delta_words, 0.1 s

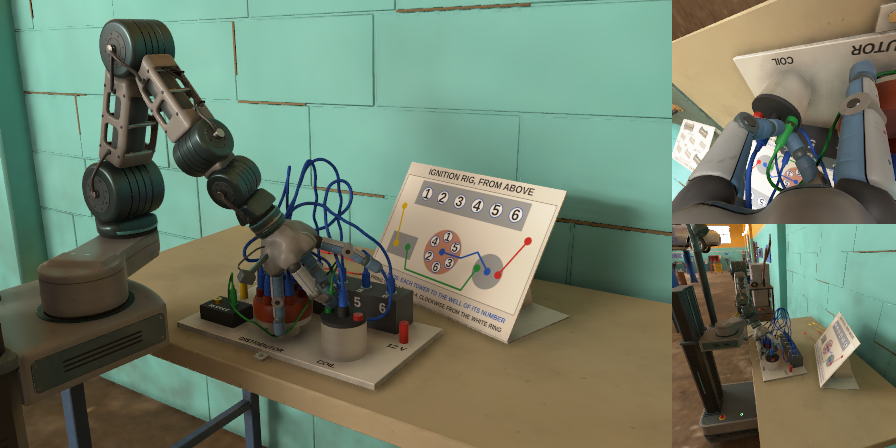R -20 432 1070, 59 81 4, 0 -5 100, 5, tips 0 -11 155, 110 0 150, 0 13 157, -98 0 155. Base. Camera 529, -1 27 96, 100 2 0

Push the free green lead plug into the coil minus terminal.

R left 2 down 10 away 1 tipleft 1 close 5t500520488i500500500m500467476r501500500 B500500500
